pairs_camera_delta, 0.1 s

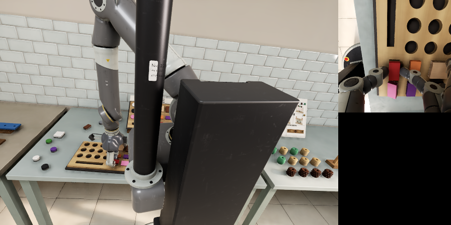R -273 235 851, -12 85 52, 1 -52 85, 21, tips 0 -24 176, 30 111 168, 0 20 178, -30 111 168. Base. Camera 689, 11 -87 -48

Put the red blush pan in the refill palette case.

position x=-1 y=+0 z=+1 rotation rx=+0.3 ry=+0.0 rz=+0.0 grip=+4 thumb thumb_x=+0 thumb_y=-3 thumb_z=+0 index index_x=+0 index_y=+0 index_z=+0 middle middle_x=+0 middle_y=+3 middle_z=+0 ring ring_x=+0 ring_y=+0 ring_z=+0 | base forward=+0 left=+0 turn_left=+0.0
